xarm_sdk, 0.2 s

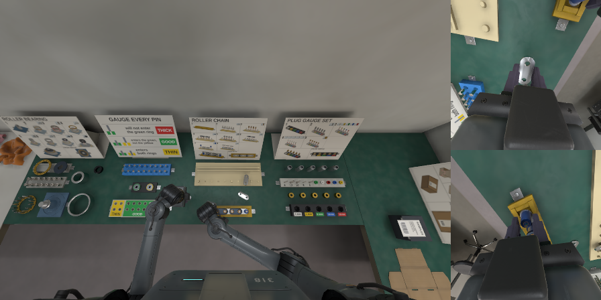R 201 81 51, 0 1 -100, 97 -26 0, 29. L 270 220 93, 0 -1 -100, -100 0 0, 28. Base. Head 0 69. Camera 216 0 949, 36 0 -93, 0 -100 0
right.set_servo_cartesian([200.6, 80.9, 50.9, -179.7, -0.6, 75.0])
right.set_gripper_position(261)
left.set_servo_cartesian([270.2, 220.2, 92.8, -180.0, -0.5, -90.2])
left.set_gripper_position(253)
base.move(0.0, 0.0, 0.0)
head.move(0.0, 68.7)

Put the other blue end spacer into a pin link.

right.set_servo_cartesian([201.3, 80.2, 73.1, -179.7, -0.7, 75.0])
left.set_servo_cartesian([270.3, 220.1, 93.0, -180.0, -0.5, -90.2])
left.set_gripper_position(0)
base.move(-0.1, 0.2, 0.0)
